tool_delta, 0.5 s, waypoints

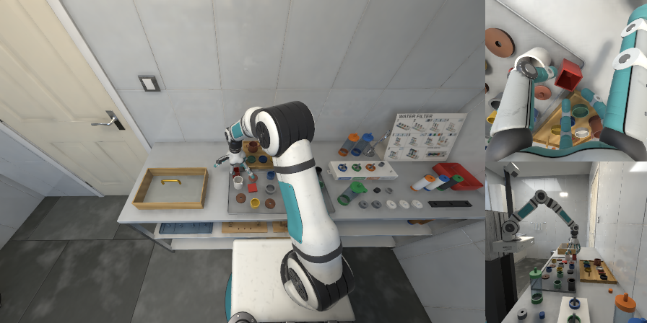R -36 732 560, 0 100 0, 34 0 94, 56, tips 0 -36 147, 111 -36 131, 22 29 147, -21 29 146, -111 -36 131. Base. Camera 820, 0 77 64, 100 0 0

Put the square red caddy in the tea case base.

R502500530500500499501t500500500i502500498m500500500r499500500l498499498 B500500500
